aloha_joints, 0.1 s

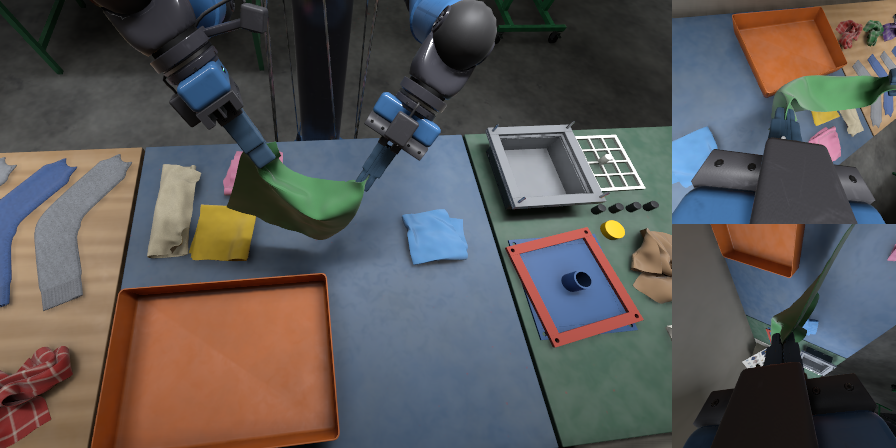R joints -5 5 126 29 -104 84, 487 -75 350, 34 50 -80, -81 -28 -52, 6. L joints -7 -6 124 24 -81 -14, 489 79 294, 51 -46 -73, -48 -85 20, 2. Torso joints 841. Base. Camera 738 10 704, -39 5 -92, 0 100 6
[-0.115, -0.103, 2.163, 0.415, -1.416, -0.243, 0.02, -0.091, 0.091, 2.202, 0.498, -1.814, 1.469, 0.07, 0.841, 0.000, 0.000, 0.000]

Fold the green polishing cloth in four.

[-0.143, -0.050, 2.204, 0.336, -1.544, -0.055, 0.00, -0.099, 0.084, 2.196, 0.459, -1.812, 1.321, 0.07, 0.841, 0.000, 0.000, 0.000]
